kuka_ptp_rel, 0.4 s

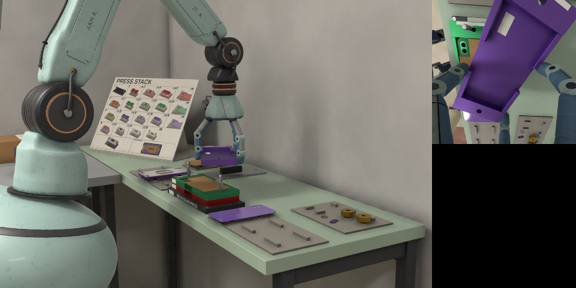R joints 18 9 119 6 42 28, 366 -116 111, 1 1 -100, 65 -76 0, 115, tips 0 -67 148, 57 30 148, -55 33 147. Torso joints 206. Base. Camera -693 -953 374, 76 62 -17, 63 -78 -2

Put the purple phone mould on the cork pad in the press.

PTP_REL {A1 3.28, A2 -3.79, A3 6.99, A4 1.19, A5 -2.83, A6 -24.48}
GRIP(99.7)
